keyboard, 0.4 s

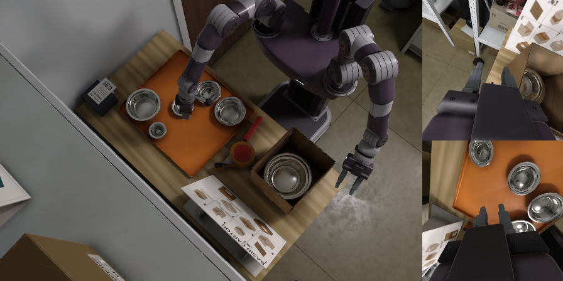R -217 1640 643, -15 98 -15, 8 16 98, 28. L 385 1553 300, -37 65 -66, -88 -1 48, 45. Base. Camera 2649, -6 95 30, 100 7 0

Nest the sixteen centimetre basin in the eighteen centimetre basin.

R> a86 f20 w36 i2 q5 j3
